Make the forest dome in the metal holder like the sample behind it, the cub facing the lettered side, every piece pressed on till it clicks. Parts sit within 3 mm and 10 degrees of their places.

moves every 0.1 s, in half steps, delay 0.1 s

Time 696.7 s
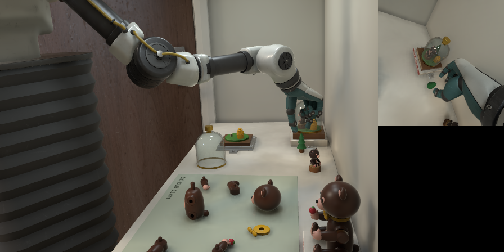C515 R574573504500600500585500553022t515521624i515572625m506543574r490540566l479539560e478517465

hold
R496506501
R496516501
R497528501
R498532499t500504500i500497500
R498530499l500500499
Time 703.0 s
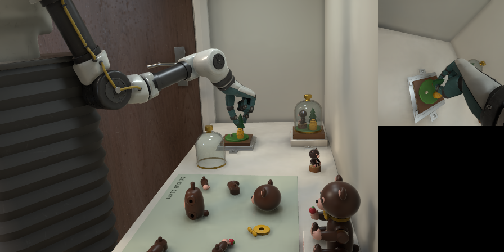C515 R535574537501600501585498553006t515533624i515562625m507545563r490543556l478542551e447533480

R497506501
R497508501
R498506499
R498506499
hold
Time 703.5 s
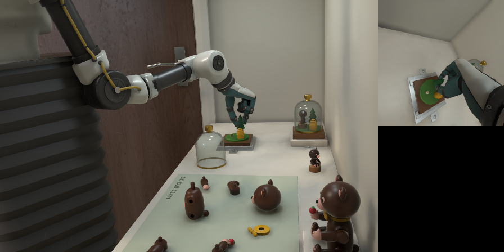C515 R535575537502600501585498553006t515533624i515562625m507545563r490543556l478542551e447533480

hold
R498498499500500500500
R498490499
R499488497
R499490497
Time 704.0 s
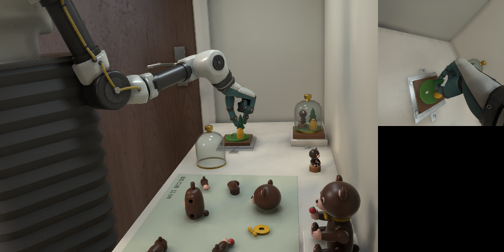C515 R535574537501600501585498553006t515533624i515562625m507545563r490543556l478542551e447533480

hold
R496498499
R498500499
R498504499
R497508501
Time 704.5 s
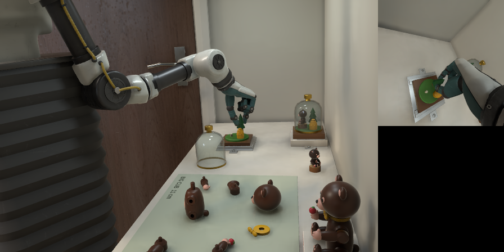C515 R535574536502600501585498553006t515533624i515562625m507545563r490543556l478542551e447533479

R497508501
R497506501
hold
R498506499
hold
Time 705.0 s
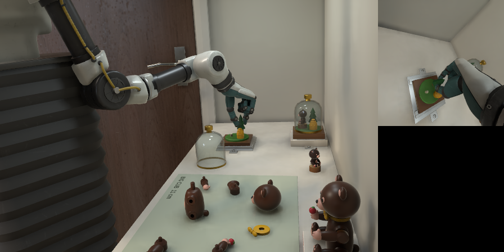C515 R535575536502600502585497553006t515533624i515562625m507545563r490543556l478542551e447533479

hold
R497498501
R497490503
R498488506
R500490506
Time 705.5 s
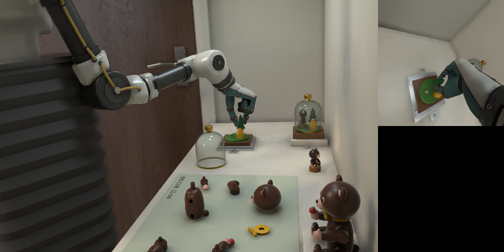C515 R535574536501600501585498553006t515533624i515562625m507545563r490543556l478542551e447533479

hold
R497498503
R497500501
R497504501
R500506500
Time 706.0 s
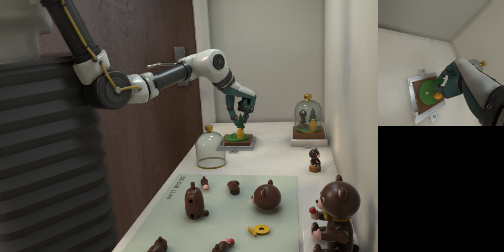C515 R535575537502600501585498553006t515533624i515562625m507545563r490543556l478542551e447532480

R497508501
R498506499
hold
R498506499t502513496i503485494
hold
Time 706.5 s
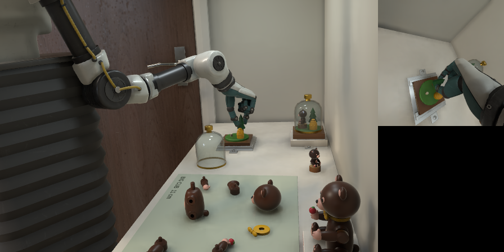C515 R535575537502600502585497553006t515533624i515562625m507545563r490543556l478542551e448532480

hold
R496496499i502487495
R496490499
R497488497
R495490496503500499500
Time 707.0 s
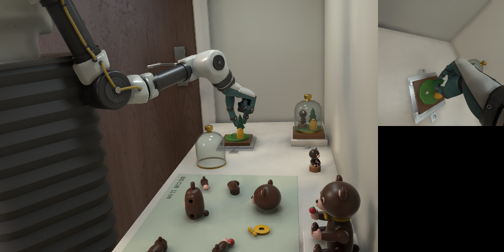C515 R535575537501600501585498553006t515532624i516561624m507545563r490543556l478542551e447533480

hold
R496498499
R498500499
R498504499
R498508499
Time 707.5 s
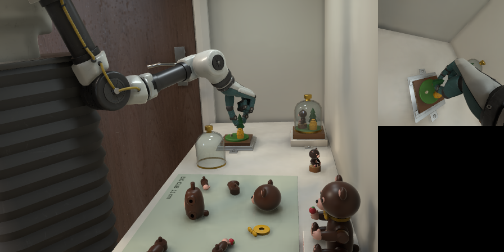C515 R535575536502600503585497553006t515532624i516561624m507545563r490543556l478542551e447533479

R497508501
R497506501
hold
hold
R500496500497500501500
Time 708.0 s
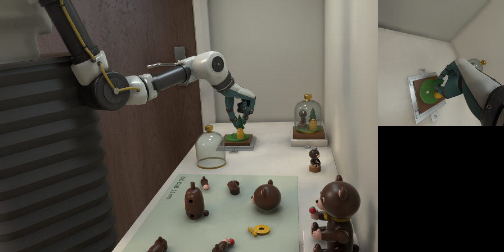C515 R535575536502600503585497553006t515532624i516561624m507545563r490543556l478542551e447533479

R500490500
R503488503497500501500
R506490506497500501500
R504494506
R499498504498500499500
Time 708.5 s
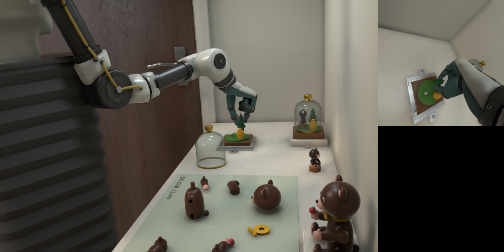C515 R536574537501600501585499553006t515532624i516561624m507545563r490543556l478542551e448532481

R497502501
R498504499
R498506499
R498508499
hold
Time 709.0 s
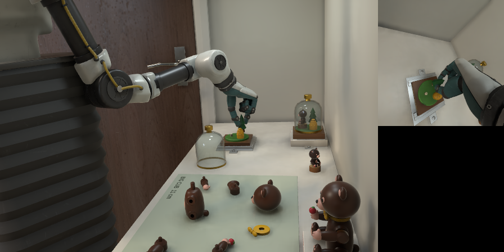C515 R536575537502600500585498553006t515532624i516561624m507545563r490543556l478542551e448532481

R496506501
hold
hold
R496498499
R494490498
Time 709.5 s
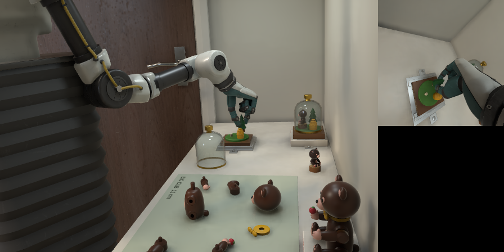C515 R536575537502600500585498553006t515532624i516561624m507545563r490543556l478542551e448532481

R494488498
R494490500
hold
R496498501
R498500499t502515496i501488496
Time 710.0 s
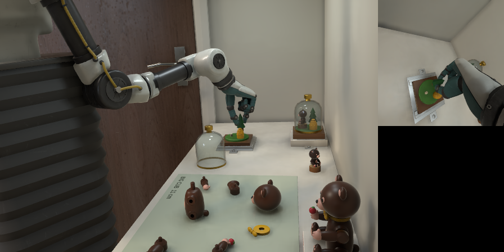C515 R535574537501600500585499553006t515532624i516561624m507545563r490543556l478542551e448532481

R498504499
R498506499
R497508501
R497506501
hold
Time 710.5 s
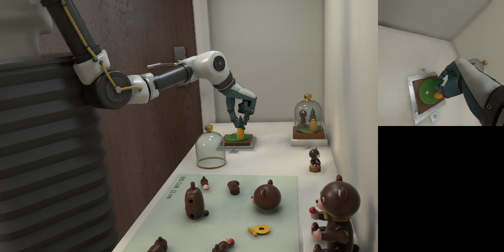C515 R535576537501600500585499553006t515532624i515562624m507545563r490543556l478542551e447532480

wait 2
R498500499t503523491i504478491m500500501r500500501l501500501
R498506499t504532485i506469485
R498508499t504533484
R497510501i506468484m500500499r500500499
R497512501
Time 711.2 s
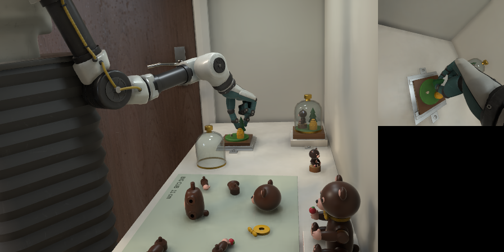C515 R536577537502600500585498553005t515534623i516562624m507545563r490543557l479542551e448532480

R497516501l500500499
R496520501
R496522501
hold
R496522501
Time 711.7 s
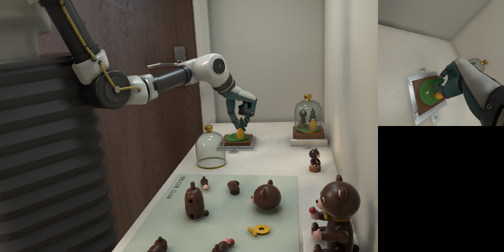C515 R536577537503600501585497553005t515534623i516561624m507545562r490543556l478542551e448532480

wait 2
R496510501t502517494i503483494
R496498501t500501500i500499500
Rt500498500i500502500
R495498503t500496500i500503500
Rt500496500i500504500
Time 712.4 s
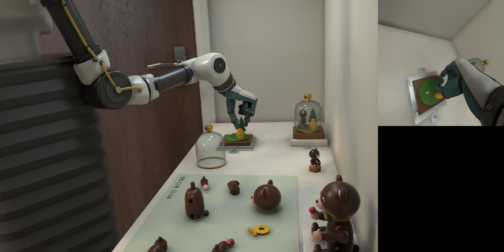C515 R536577537501600500585499553008t515531624i516564625m507545562r490543556l478542551e448532480

Rt500497500
R498496499t500497500i500501500m500500501
Rt500497500i499500500m500499505r500499502l500499501
Ri499501500m500498507r500498506l500498505
R500498500t500498501m500498508r500498505l500499504
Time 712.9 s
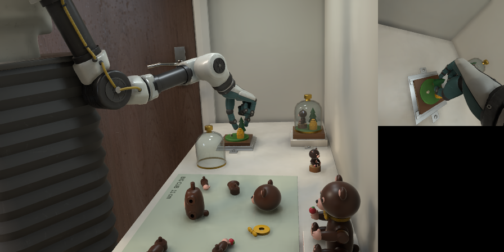C515 R535577537501600500585499553014t515526623i515567625m507543567r490542558l478540552e447532480

Rm500500503r500497504l501499506
R500496500m500500502r500499505
Rm500500502l501499504
Rr500501503l500500502
Rm500500502
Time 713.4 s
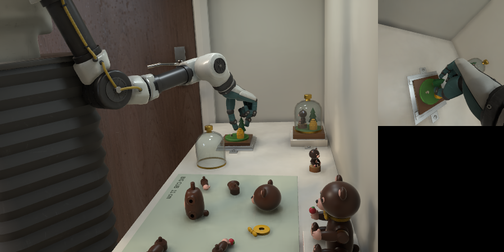C515 R536577536501600500585499553016t515525624i515568625m507542572r490540565l479539559e448532480

R499488497498498499500t500494500i500506500r500500501
R502472492498496499500m500501502
R509460478496490499500
R520462458495480496500
R530472438493472496500
R537484426492468493500
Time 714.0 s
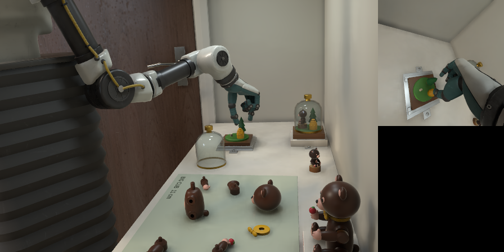C515 R538571532503600498581499559025t515519624i515574625m507543574r490540566l479539559e451532476

R538490420492464493500
R537496419492464491500
R538496420492464491500
R538500420493464489500
R538498420493464489500
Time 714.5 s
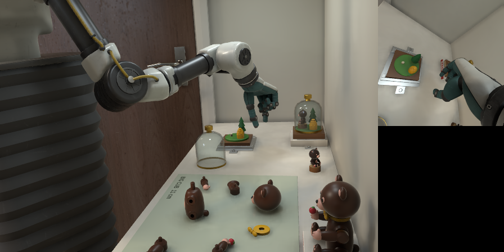C515 R549570511511599493557499582025t515519624i515574625m507543574r490540566l479539559e464526452

R538498420493464489500
R537500419495464490500
R538500420495464490500
R537500417497464489500
R538498420497464489500
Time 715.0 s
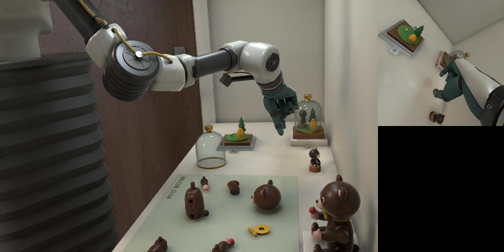C515 R559570493522597493532500595025t515519624i515574625m507543574r490540566l479539559e471517438

R536498421497464489500
R534498427497466489500
R529502438499472489500
R523504449501476492500
R516504465499484496500
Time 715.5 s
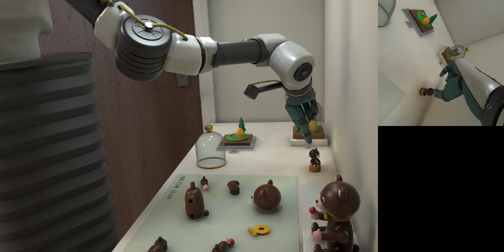C515 R569571473533594500502499600025t515519624i515574625m507543574r490540566l479539559e480505432

R508504482499490497500
R500504494
R496500499
hold
hold
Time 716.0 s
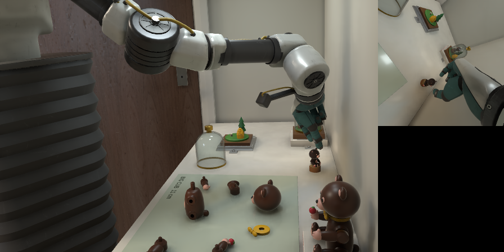C515 R571573469534594502496500600025t515519624i515574625m507543574r490540566l479539559e482504434

R497496501
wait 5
R495496503
hold
hold
hold
R495506503
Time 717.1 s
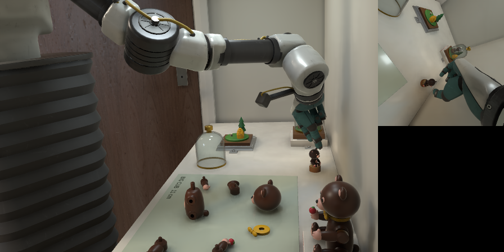C515 R571573469534594502496500600025t515519624i515574625m507543574r490540566l479539559e482505434

R493516502t500503500i500497500
R492526504t500505499m500500499
R493526502t500503500m499500500
R496520501t500505499i500496499
R496512501t500499500i500501500
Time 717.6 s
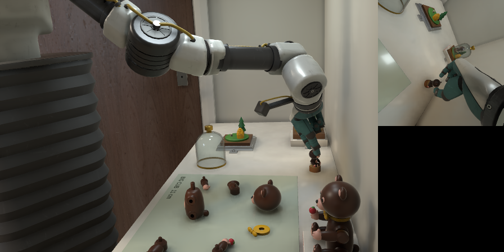C515 R570579469534594502496500600019t515523624i515571625m506543574r490540566l479539559e482506438

Rt500505499i500495499m500500499r500500499
Rt500498501i500502501m501500500r499500500
Rt500504500i500496500m500500499r500500499
Rt500502501i500498501m500500501r500500501
Rt500504500i500496500
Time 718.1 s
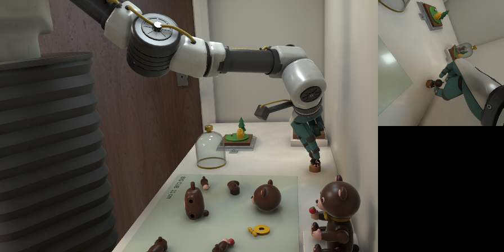C515 R570580470534594502496500600016t515526624i516569625m506543573r490540565l478539559e482507438

Rt500504500i500496500
Rt500504500i500495500
Rt500504500
Rt500502499i500498499
Rt501508498i501493498m500500498r500500498l500500499
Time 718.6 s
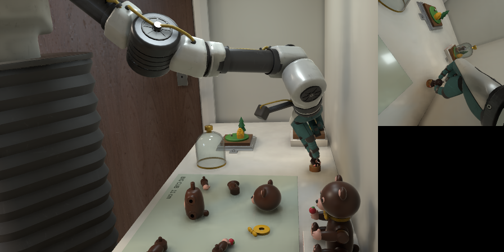C515 R570580470534594502496500600010t515529625i515565626m506543574r490540566l478539559e483507438

Rt501513496i502487496m500500497r500500497l501500497
Rt501515496i502486496m500500497r500500497
R497496501t501515495i502485495m500500497r500500497l501501497
Rm500500497r500500497
Rm500500497r500500497l500500498
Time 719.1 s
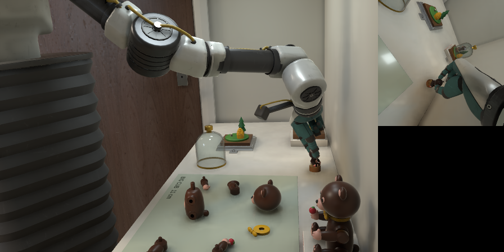C515 R570580470534594502496500600008t515531624i516564625m506543570r490540562l479540556e483506438

Rm500500497r500500497l500500498
R496494501
R495476503500502500500t502515496m500500497r500501497l500501498
R494456504500506500500
R488442517498520499500m500500497l500501498
R478442531500532500500m500501498r500501499
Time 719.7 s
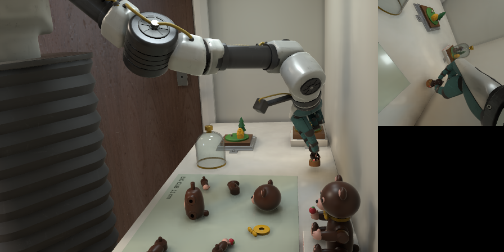C515 R570573470534594499501500600008t515531624i516564625m506543565r490541558l478541552e480506432

R468452546501542498500
R466462552501550498500
R464474560502556501500m500501499r499501499
R466480560502560501500
R466484560500562500500
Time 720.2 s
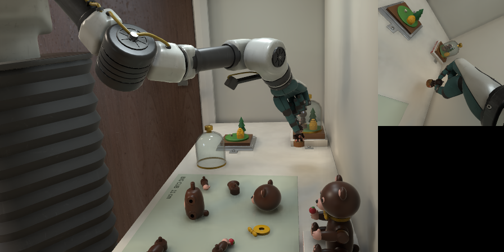C515 R562565482531594486542500591009t515531624i516564625m506545563r490542556l478541551e469513428

R463484562501564498500
R466482560501564498500
R466482560501564498500
R466484560498566499500
R466486560498564499500
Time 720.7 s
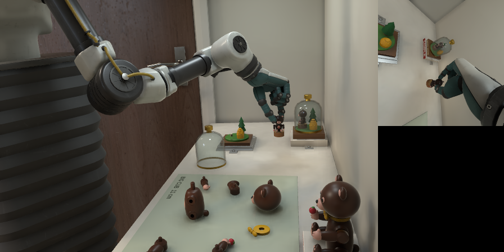C515 R553562496520594472583499555009t515531624i516564625m506545563r490542556l478541551e458529453

R466486560498564499500
R466484558498562499500
R464484558497562501500
R464484558497564501500
R464484558498564499500
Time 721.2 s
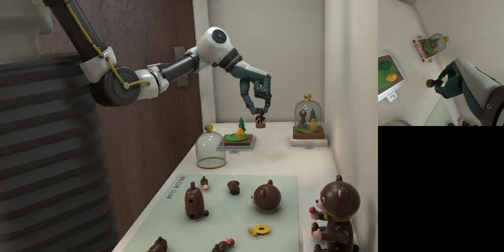C515 R544559511502594466600500504009t515531624i516564625m506545563r490542556l478541551e453530483

R467484557498564499500
R465484556500562500500
R465482556500564500500
R463486555500564500500
R466492554500562500500
